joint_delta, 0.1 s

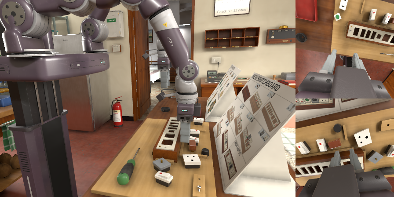R joints -15 71 3 78 3 27 12, 511 -63 81, -1 2 -100, 0 -100 -2, 29. L joints 0 25 29 108 0 18 0, 399 190 213, 1 0 -100, 0 -100 0, 47. Torso joints 868. Base. Camera 551 -662 363, -26 93 -24, 96 26 -3

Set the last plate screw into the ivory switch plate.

R569507502486485503444500 L501500500500502500497500 B500500500
